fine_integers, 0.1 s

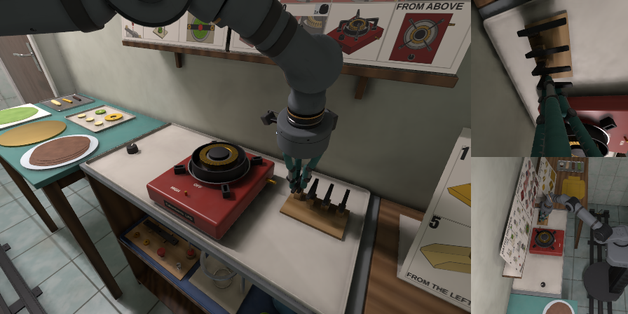R 684 -267 80, 28 1 -96, -83 -50 -24, 14. Base. Camera 250 -372 434, 69 46 -56, 56 -83 0
68428,-26722,8002,-25808,14806,-3592,1433,0,0,0

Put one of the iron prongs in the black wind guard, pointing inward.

68428,-26720,8353,-25803,14798,-3575,24,0,-9,-2
